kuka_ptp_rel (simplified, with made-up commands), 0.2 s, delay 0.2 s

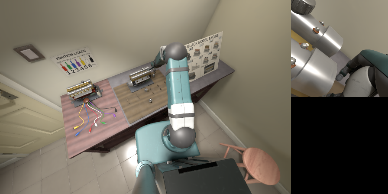R joints 4 53 88 1 -11, 718 -35 968, 1 -12 -99, 100 9 0, 19, tips 16 23 124, 16 71 125, 6 43 74. Torso joints 774. Base. Head -9 60. Camera 6 162 1709, 49 -8 -87, -16 -99 0

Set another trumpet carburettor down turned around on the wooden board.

PTP_REL {A1 0.15, A2 2.62, A3 -1.04, A4 -1.58, A5 -0.12}
GRIP(19.1)
